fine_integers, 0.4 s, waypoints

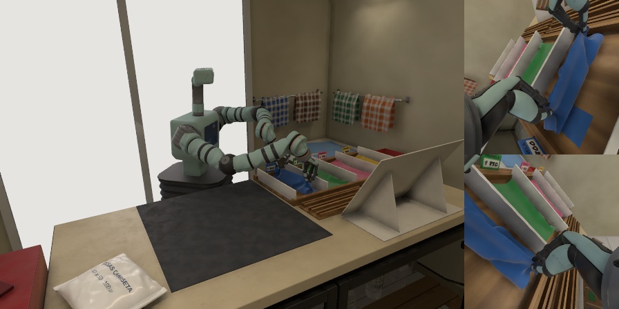R 639 -251 61, -5 -5 -100, 71 70 -6, 0, tips 12 29 105, 18 39 104, 3 36 104. L 500 -135 60, -10 -4 -99, -91 -41 10, 0, tips 13 -28 104, 18 -38 104, 3 -36 105. Base. Camera 753 -1522 589, -32 90 -31, 94 32 -5
63887,-25075,6092,-12005,-28745,929,0,1218,2864,10484,1780,3871,10434,342,3642,10398,50042,-13500,6034,25629,-16638,-911,0,1310,-2783,10407,1825,-3789,10407,275,-3608,10468,0,0,0

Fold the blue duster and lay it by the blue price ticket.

63058,-25944,5068,-11961,-28597,1448,60,1489,4934,9655,1566,2658,9862,432,3190,10128,49427,-14140,5072,25535,-16454,-978,5,1478,-4651,9742,1532,-2599,9830,457,-3161,10166,4,13,1
